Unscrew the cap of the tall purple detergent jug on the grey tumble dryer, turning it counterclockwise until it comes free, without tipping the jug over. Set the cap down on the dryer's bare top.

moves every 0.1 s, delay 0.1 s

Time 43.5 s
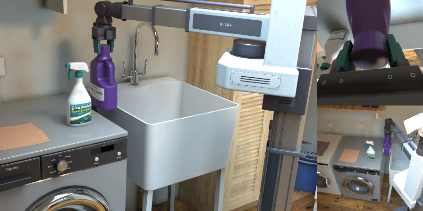C519 R444612756500600500578500563057e466564746

R500503500e500506500
R500504500e500506500
R500504499e500507500
R501505499e500507499
R501505500e500507500
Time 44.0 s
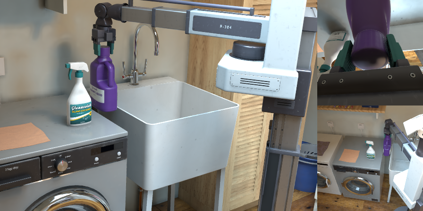C519 R444614756500600500578500563057e466566746

R500505500e500508500
R500505500e500507500
R500505500e500507500
R501505500e500508500
R501505500e500508500
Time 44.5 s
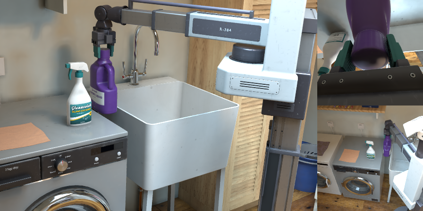C519 R444617756500600500578500563057e466568746

R501505500e500508499
R500505500e500508500
R500505500e500507500
R500505499e500507499
R500504499e500507499
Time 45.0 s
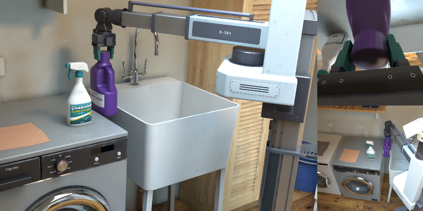C519 R444620757500600500578500563057e466571746

R501504500e500507500
R501504500e500506500
R501504500e500506500
R500503500e499506500
R500503500e500505500
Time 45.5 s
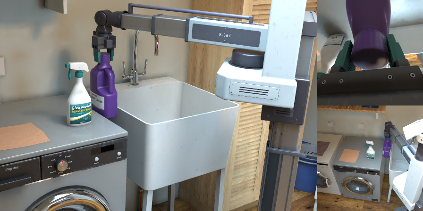C519 R444622756500600500578500563057e466574746

R500502500e500505500
Re500504499
R500501499e500504500
Re500504500
R501501500
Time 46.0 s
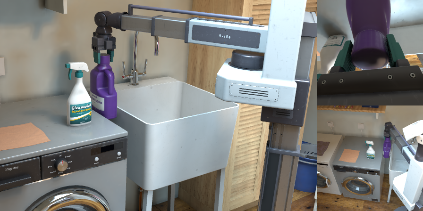C519 R444623756500600500578500563057e466575746

hold
hold
hold
R500500500500490500500
R500500500500481500500
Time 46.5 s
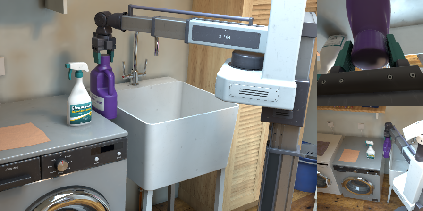C519 R444623756500600500577500563057e466575746

R500500500500476500500
R500500499500475500500
R501500500500474500500
R501500500501472500500
R501500500501469500500
